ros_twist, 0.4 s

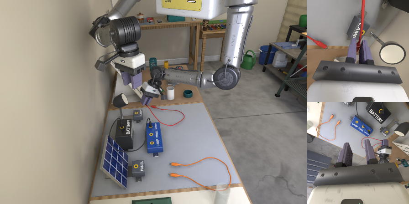R 492 87 364, 0 0 -100, 0 -100 0, 32. L 277 -89 87, 47 -24 -85, 78 -32 53, 11. Base. Camera 889 556 697, -60 -57 -57, -66 75 -6

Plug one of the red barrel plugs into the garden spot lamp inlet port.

right_twist: {linear: {x: 0.000, y: 0.000, z: 0.000}, angular: {x: 0.00, y: 0.00, z: 0.00}}
right_gripper: {position: 0.032}
left_twist: {linear: {x: 0.039, y: -0.016, z: 0.032}, angular: {x: 0.54, y: -0.92, z: -0.85}}
left_gripper: {position: 0.000}
cmd_vel: {linear: {x: 0.000, y: 0.000}, angular: {z: 0.000}}
